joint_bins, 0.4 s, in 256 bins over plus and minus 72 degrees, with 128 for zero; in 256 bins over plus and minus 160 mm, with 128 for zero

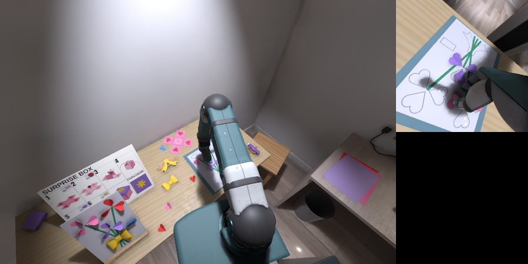R joints 4 69 93 25 168, 537 -39 21, 49 10 -87, -86 -11 -50, 2, tips 15 34 124, 16 59 125, 7 44 71. Torso joints 818. Base. Camera 13 152 962, 61 -17 -78, -28 -96 0

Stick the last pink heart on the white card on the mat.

128 121 136 127 126 9 128 128 128 128 128 128 128 128 130 128 128 128 128
